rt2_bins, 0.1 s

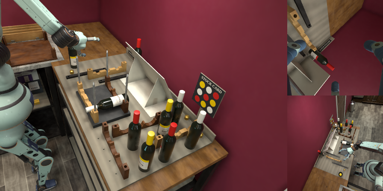R 442 -15 300, 61 61 -51, 41 31 86, 120, tips 0 -68 147, 59 34 146, -59 34 147. Base. Camera 112 -1079 868, 45 61 -65, 85 -51 11

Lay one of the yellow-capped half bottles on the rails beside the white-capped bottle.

0 123 139 121 146 139 123 39 128 128 128 128 128 128 128 128 128 128 128 128
